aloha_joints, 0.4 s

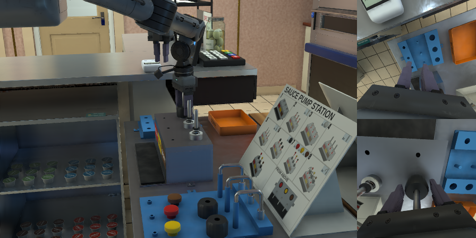R joints 67 -11 -91 52 -78 -20 140, 456 104 142, 0 0 -100, -22 98 0, 63. L joints 112 65 -128 112 -70 1 14, 416 384 275, 0 0 -100, 86 -51 0, 26. Torso joints 579. Base. Camera 217 -1286 561, 15 94 -31, 99 -16 -2
[1.947, 1.137, -2.234, 1.955, -1.220, 0.026, 0.241, 0.27, 1.171, -0.198, -1.594, 0.915, -1.369, -0.344, 2.436, 0.67, 0.579, 0.000, 0.000, 0.000]

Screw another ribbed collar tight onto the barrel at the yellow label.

[1.947, 1.137, -2.234, 1.955, -1.220, 0.026, 0.241, 0.27, 1.189, -0.197, -1.621, 0.928, -1.360, -0.314, 2.420, 0.71, 0.580, 0.000, 0.000, 0.000]
